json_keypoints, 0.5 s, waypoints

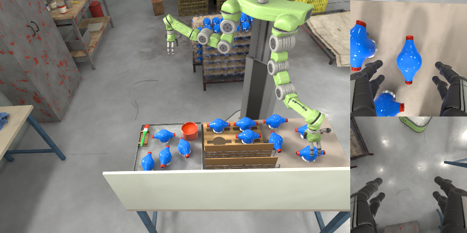R 261 -648 285, 0 0 -100, 84 55 0, 111, tips 19 -64 146, 18 64 147, -18 64 147, -18 -64 147. L 290 620 127, -15 14 -98, 70 72 -1, 112, tips 18 64 146, 18 -64 147, -18 -63 147, -18 64 147. Base. Camera 1358 822 1396, -38 -57 -73, -74 66 -12
{"right": {"points": [261.3, -648.4, 405.2, 206.3, -684.5, 285.3, 316.2, -612.4, 285.2], "thumb": [18.7, -63.8, 146.4], "index": [18.4, 63.6, 146.9], "middle": [-18.4, 63.7, 146.8], "ring": [-18.4, -63.7, 146.7]}, "left": {"points": [307.5, 603.9, 244.7, 335.4, 667.6, 126.8, 243.7, 572.9, 127.6], "thumb": [18.2, 64.3, 146.3], "index": [18.4, -63.6, 146.8], "middle": [-18.4, -63.3, 146.8], "ring": [-18.4, 63.8, 146.8]}, "base": [0.0, 0.0, 0.000]}

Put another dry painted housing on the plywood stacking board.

{"right": {"points": [261.4, -649.1, 404.7, 206.1, -685.4, 284.7, 316.7, -612.9, 284.7], "thumb": [18.7, -64.5, 146.3], "index": [18.4, 64.2, 146.9], "middle": [-18.4, 64.0, 146.8], "ring": [-18.4, -62.9, 146.5]}, "left": {"points": [306.8, 603.3, 240.8, 335.0, 668.0, 123.4, 243.0, 573.0, 123.4], "thumb": [18.2, 64.5, 146.3], "index": [18.4, -64.0, 146.7], "middle": [-18.4, -63.7, 146.7]}, "base": [0.1, 0.1, 0.000]}
